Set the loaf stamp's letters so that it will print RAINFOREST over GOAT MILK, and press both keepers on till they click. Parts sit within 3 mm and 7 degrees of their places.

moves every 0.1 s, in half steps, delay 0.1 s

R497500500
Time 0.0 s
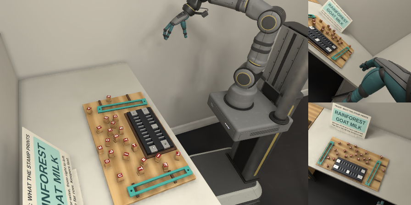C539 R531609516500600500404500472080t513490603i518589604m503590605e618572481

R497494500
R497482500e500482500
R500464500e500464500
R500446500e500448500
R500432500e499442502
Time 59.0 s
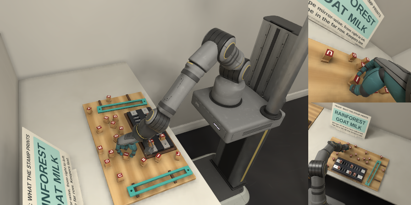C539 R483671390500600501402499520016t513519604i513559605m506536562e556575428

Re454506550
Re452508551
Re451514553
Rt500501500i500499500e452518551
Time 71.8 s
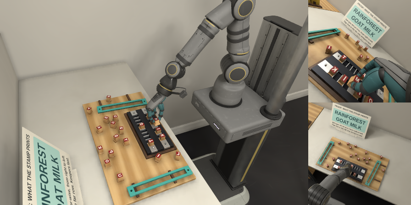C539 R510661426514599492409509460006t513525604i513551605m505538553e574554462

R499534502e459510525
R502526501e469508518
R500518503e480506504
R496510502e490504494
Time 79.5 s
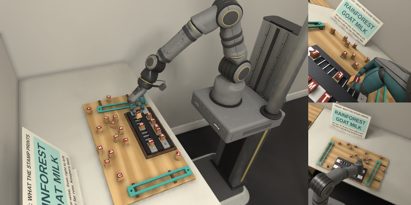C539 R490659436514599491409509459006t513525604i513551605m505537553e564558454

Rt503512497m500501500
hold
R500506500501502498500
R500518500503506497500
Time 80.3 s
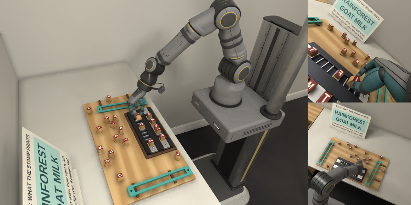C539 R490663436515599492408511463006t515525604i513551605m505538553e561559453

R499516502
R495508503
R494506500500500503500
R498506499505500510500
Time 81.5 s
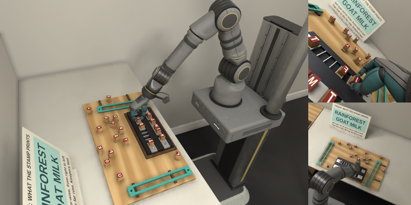C539 R491668436502600501407502463010t513523604i513552605m505538553e562559452

Rt500496500i500504500
Rt500497500i500505500m500500502
Rt500499500i500505500m500499504
Ri499503500m500500505
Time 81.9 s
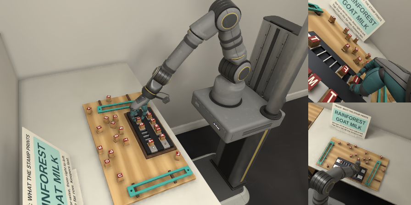C539 R491668436502600501407502463015t513520604i513556605m505538554e562559452

Rt499500500i499502500m500500505
R499498502m500500505
R499492502m500499503
R500476500m500499503
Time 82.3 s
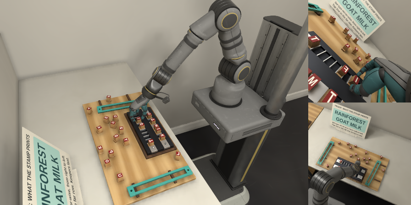C539 R491668436502600501407502463016t513520604i513559605m505537560e562559452

R495464496499498502500
R482458481499492502500
R464462463499482502500
R441476440500470500500
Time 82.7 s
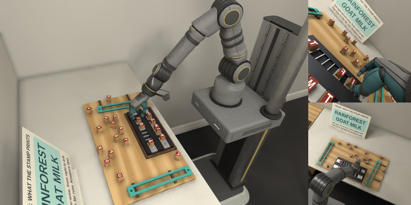C539 R490663435501600501407501462015t513520604i513559605m505536562e564558454

R423488421500460500500
R412496409500454500500
R415500409499454502500
R427508423499460502500
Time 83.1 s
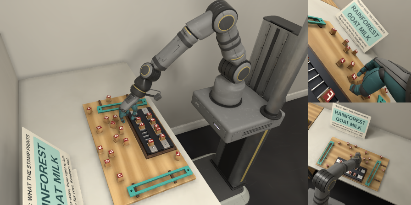C539 R480660424501600501416501446015t513520604i513559605m505536562e558562450

R447514443499470502500
R468512467499482502500
hold
R494502495
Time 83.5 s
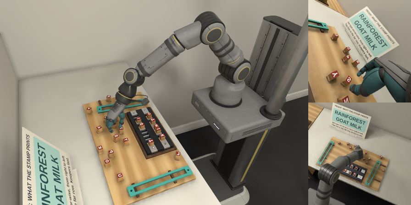C539 R470662414501600501428501431015t513520604i513559605m505536562e549569445

hold
hold
R503518497499498502500
R505534494499496502500
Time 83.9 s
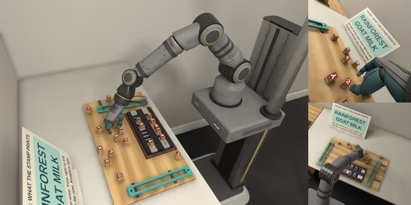C539 R469662413500600500428500430015t513520604i513559605m505536562e548570445

R505546494
R503542497
R501532498
R502520501t500503500i500497500
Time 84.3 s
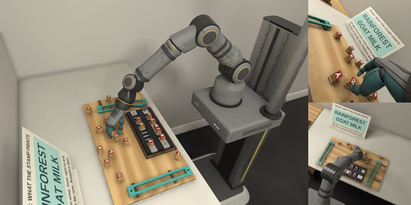C539 R470668412500600500430500429015t513520604i513559605m505536562e546572446

Rt500505500i500495500
Ri500495500
Rt500504500i500494500
R499500502t500504500i500495500
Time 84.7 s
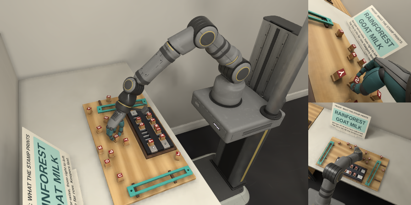C539 R470671412499600500430499429009t513524604i513555605m506536562e545573446

Rt500504500
Rt500502499i500496499
Rt501507498i502492497m500500498
Rt501512496i502487495m500500497
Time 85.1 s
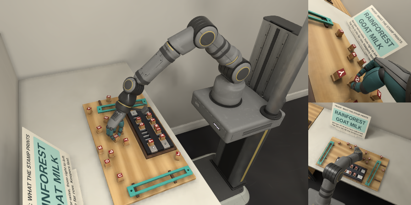C539 R470671412499600500430499429007t513525605i513552606m506536562e545573446

Rt501514496
Rt501514496i502488496m500500497
R500500500m500500497
hold
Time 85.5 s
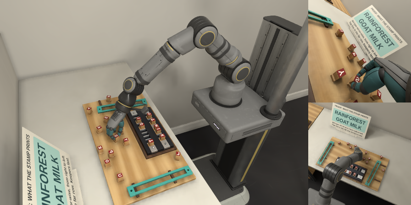C539 R470671412499600500430500429006t513525604i513551605m506537559e545573446

Rm500500497
R500496500
R499486502
R499470502t502513496m500500498
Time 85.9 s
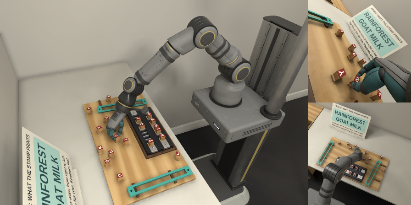C539 R470671412499600500430500429006t513526604i514551605m506537556e545573446

R499454502
R502442501500496500500
R508440499500482497500m500501499
R516444500500464497500
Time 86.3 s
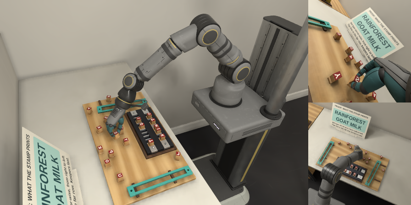C539 R470664412499600500430499428005t513526604i514551605m506537554e548570446

R527460497500436494500
R535478496500414494500
R542492497501398493500
R545498497501390493500
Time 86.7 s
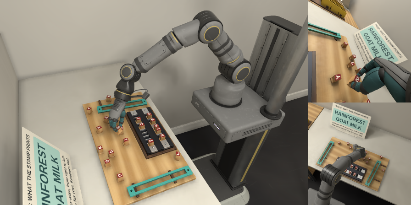C539 R475658411502600500459501409006t513526604i514551605m506538553e547570449

R548498497504388493500
R548500497504386493500
R549500495505386494500
R548500497505386494500
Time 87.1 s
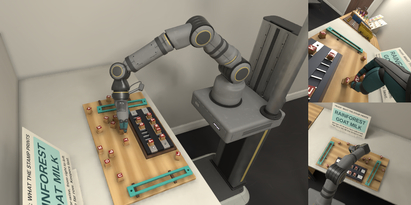C539 R482658411504600504519503402006t513526604i514551605m506538553e540577449

R549500495507388495500e477546466
R549500495507388495500
R551500494507388498500
R551500494507388498500
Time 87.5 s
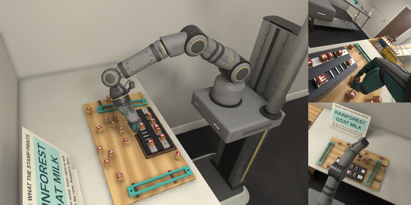C539 R490658410501600510572506431006t513526604i514551605m506538553e538583444

R549500495508388499500
R549500495507388501500
R549500495507388501500
R549500495506390502500
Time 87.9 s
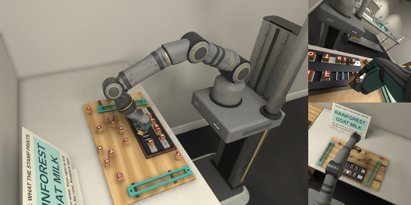C539 R497658409494599512599508485006t513526604i514551605m506538553e540584437

R542504497506406502500
R532510496503428503500e534478474
R520510499502456501500
R508506499502478501500
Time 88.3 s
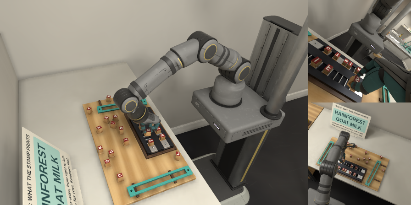C539 R504659409487599510593509534006t513526604i514551605m506538553e546580433

hold
hold
Rt503513496m500500499
hold
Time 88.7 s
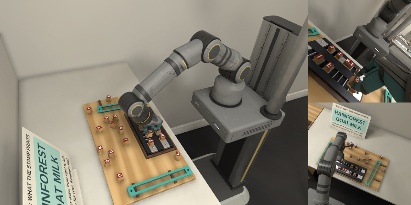C539 R504659408486599509591509540006t513526604i514551605m506538553e546580433

R502506501500500497500
R500518500501502493500
R500528500499504492500
R499532502
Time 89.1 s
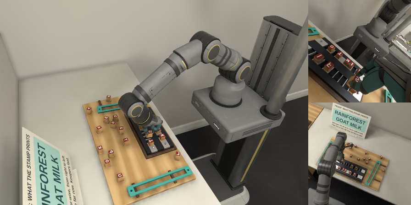C539 R505661408488599510591507540006t515526604i514551605m506538552e545582432

R499528502
R499522502
R502514501
R504508498
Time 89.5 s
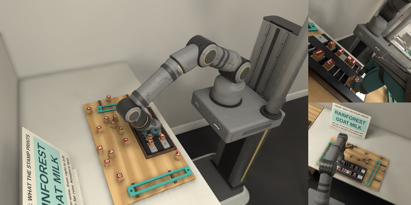C539 R504665408490599510592505539006t515526604i514551605m506538552e544584432

R506506500497500497500
R502506501492500491500
R495508506489500482500t500513496
R491512508487500475500
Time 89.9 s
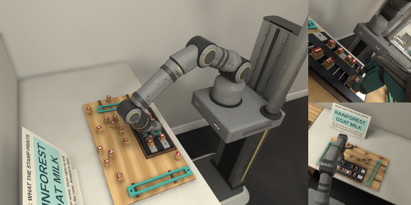C539 R505666408492599507592504539006t515525604i514551605m506538552e542585432

R491514508487500475500t500507498i501494498
Rt501500500i500501500
R496504505t501499500i500501500
R497500503497500497500t501499500i500502500
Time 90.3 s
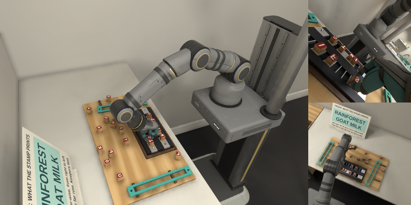C539 R504668409503600502592496539007t514525604i514551605m506538552e539589434

Rt501498500i500502500
Rt501498500i500503500
Rt499495500i499505500m500499504
Rt498497500i499505500m500499505
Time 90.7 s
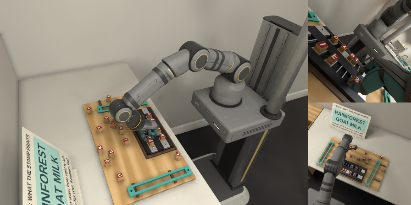C539 R504668409505600501592496539011t515522605i514554605m506538552e538590434

Rm500500505
Rm500500505
Rt499500500m500500505
R502496501e495500509
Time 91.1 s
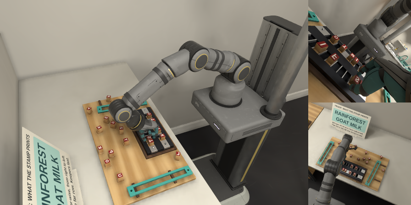C539 R504668409505600501592496539016t514519605i513559605m506537558e538590434

R502486501e494494516
R500470503
R503460500500510500500m499500501
R511458494500526500500
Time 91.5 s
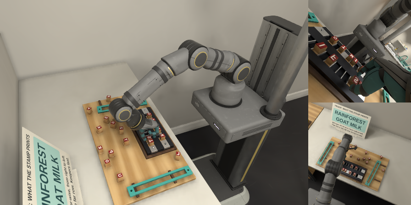C539 R504665409504600500592496538016t513519605i513559605m506537562e538588436

R522466487500550500500
R533478481499574502500
R540490476502594501500
R545496473502604501500
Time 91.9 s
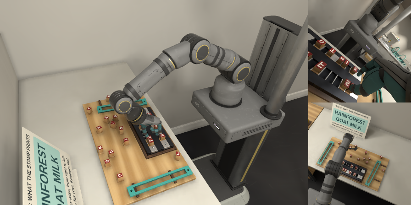C539 R508661407503600499599497512016t513519605i513559605m505536562e540582440

R546498471502608501500
R546498471500610500500
R546498471500612500500
R546498471500612500500
